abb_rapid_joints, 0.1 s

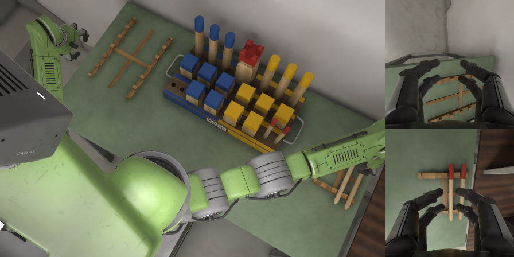R joints 43 34 32 31 31 -108 81, 511 -614 93, 4 -13 -99, 1 -99 13, 22, tips 18 -19 146, 18 19 146, -18 19 146, -18 -19 147. L joints 32 -28 44 101 146 113 -70, 422 395 102, 37 18 -91, 93 -6 37, 38, tips 18 27 147, 18 -27 147, -18 -27 147, -18 27 146. Torso joints 721. Base. Camera 52 -308 1199, 26 17 -95, 50 -87 -2
T_ROB_R: MoveAbsJ [42.6,33.6,31.7,30.6,31.0,-108.0,81.2], vmax, fine, tool0;
T_ROB_R: g_MoveTo 22.3;
T_ROB_R: Set_thumb [18.1,-19.3,146.4];
T_ROB_R: Set_index [18.4,19.0,146.5];
T_ROB_R: Set_middle [-18.4,19.4,146.1];
T_ROB_R: Set_ring [-18.4,-19.0,146.5];
T_ROB_L: MoveAbsJ [32.0,-28.1,44.3,100.5,145.7,113.2,-69.7], vmax, fine, tool0;
T_ROB_L: g_MoveTo 37.8;
T_ROB_L: Set_thumb [18.5,26.9,146.8];
T_ROB_L: Set_index [18.4,-26.8,146.8];
T_ROB_L: Set_middle [-18.4,-27.3,146.9];
T_ROB_L: Set_ring [-18.4,26.5,146.4];
Set_torso [720.9];
Set_base [0.0,0.0,0.0];

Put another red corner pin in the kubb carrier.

T_ROB_R: MoveAbsJ [41.4,38.1,24.9,27.9,24.2,-101.9,80.7], vmax, fine, tool0;
T_ROB_R: g_MoveTo 22.6;
T_ROB_R: Set_middle [-18.4,19.6,146.2];
T_ROB_R: Set_ring [-18.4,-18.8,146.1];
T_ROB_L: MoveAbsJ [32.1,-28.2,44.3,100.6,145.7,113.2,-69.8], vmax, fine, tool0;
T_ROB_L: g_MoveTo 37.7;
T_ROB_L: Set_thumb [18.5,26.7,146.9];
T_ROB_L: Set_index [18.4,-26.6,146.9];
T_ROB_L: Set_middle [-18.4,-27.5,146.9];
Set_base [0.0,0.1,0.0];
